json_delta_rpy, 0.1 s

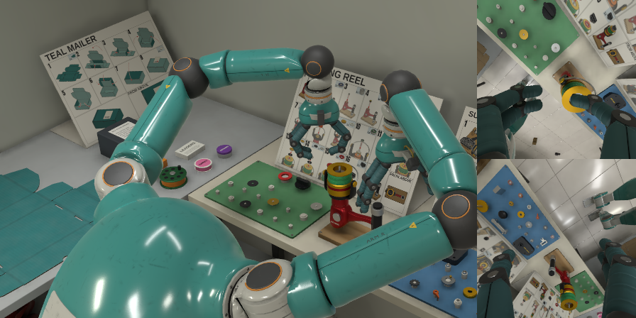R 482 -156 255, 1 0 -100, -90 43 0, 126, tips 0 -75 146, 12 74 147, -12 74 147. L 545 126 202, 0 0 -100, 79 -61 0, 38, tips 0 28 130, 12 -27 131, -12 -27 131. Base. Camera -537 -1011 1153, 51 69 -52, 77 -63 -8

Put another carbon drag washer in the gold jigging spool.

{"left": {"position": {"x": -7.3, "y": 18.5, "z": -12.3}}}
